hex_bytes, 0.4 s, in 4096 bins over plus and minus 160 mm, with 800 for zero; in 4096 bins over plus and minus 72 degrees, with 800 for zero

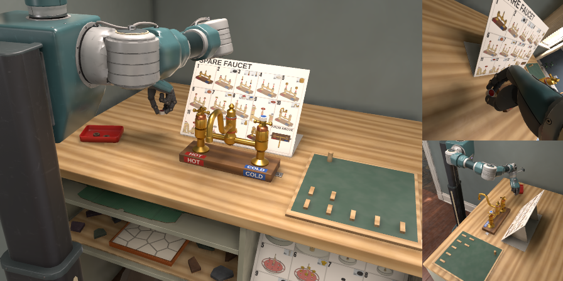R -161 524 1279, 0 100 0, 92 0 38, 13, tips 15 32 124, 24 59 126, 6 61 125, -10 43 56, -22 42 51. Base. Camera 1512, 1 45 89, 100 -2 0

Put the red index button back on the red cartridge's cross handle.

4B09F356C800800800FFF800800800800800800800800800800800800800800800800800800
